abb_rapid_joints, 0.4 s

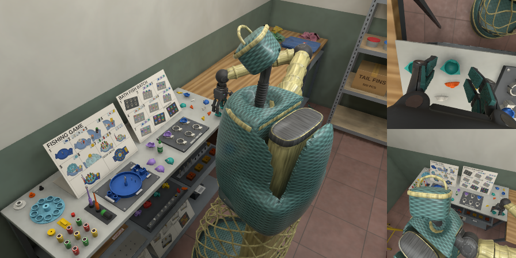R joints 121 69 47 130 -90 -73 51, 547 -334 65, 0 0 -100, -9 100 0, 71. Torso joints 622. Camera -512 903 1137, 57 -55 -61, -67 -74 3
MoveAbsJ [121.2,68.9,47.0,129.7,-90.2,-72.7,51.5], vmax, fine, tool0;
g_MoveTo 70.9;
Set_torso [622.4];

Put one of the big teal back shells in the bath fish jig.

MoveAbsJ [119.8,68.4,45.9,129.4,-91.8,-70.9,51.8], vmax, fine, tool0;
